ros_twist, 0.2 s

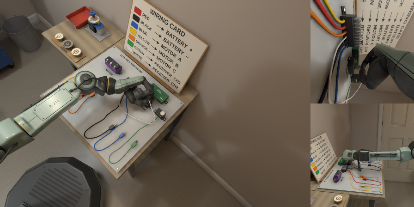R 629 -317 43, -9 -85 -51, 95 -23 21, 0, tips 22 45 128, 25 63 129, 8 54 76, -13 51 68. Base. Camera 315 -431 717, 42 12 -90, 45 -89 9

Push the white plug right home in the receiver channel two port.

twist: {linear: {x: 0.004, y: 0.009, z: 0.065}, angular: {x: 0.00, y: 0.00, z: 0.00}}
gripper: {position: 0.000}
thumb: {thumb_x: -0.013, thumb_y: -0.107, thumb_z: 0.056}
index: {index_x: -0.025, index_y: 0.113, index_z: 0.055}
middle: {middle_x: 0.000, middle_y: -0.020, middle_z: 0.026}
ring: {ring_x: 0.000, ring_y: -0.005, ring_z: 0.031}
cmd_vel: {linear: {x: 0.000, y: 0.000}, angular: {z: 0.00}}
